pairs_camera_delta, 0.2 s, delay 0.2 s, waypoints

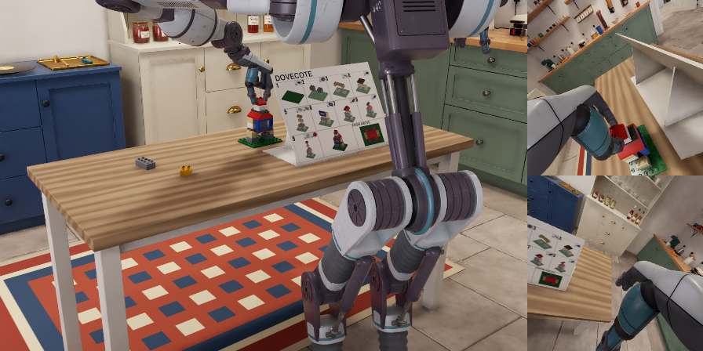R 651 -407 1766, 0 93 36, -26 -35 90, 119, tips 21 -14 152, 30 130 154, 6 130 155. L -14 -267 1940, 2 93 37, -76 26 -60, 13, tips 22 -35 153, 23 -80 154, 9 -56 79. Base. Camera 594, 0 -94 -35

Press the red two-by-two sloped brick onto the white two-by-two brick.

R: position x=-1 y=+1 z=+2 rotation rx=-0.2 ry=+0.0 rz=+0.0 | L: position x=+0 y=+2 z=+1 rotation rx=+0.1 ry=+0.2 rz=-0.6 grip=+1 thumb thumb_x=+0 thumb_y=+1 thumb_z=+0 index index_x=+0 index_y=-1 index_z=+0 middle middle_x=+0 middle_y=+1 middle_z=+1 | base forward=+0 left=+0 turn_left=+0.0
